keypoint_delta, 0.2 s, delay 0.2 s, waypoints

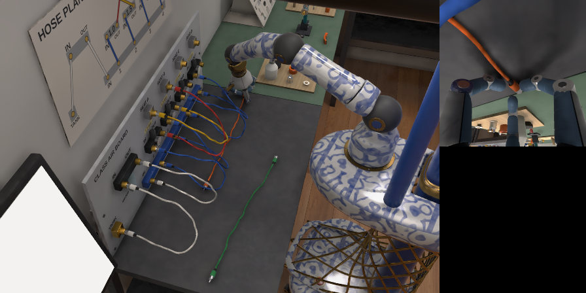R 92 1218 1449, 20 96 22, -25 -17 96, 27, tips 0 -21 132, 18 11 132, -19 11 132. Base. Camera 2029, -1 72 69, 100 1 0

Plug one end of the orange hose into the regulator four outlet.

R500509500501501496498499504t500501499i500500500m500500500 B500500500
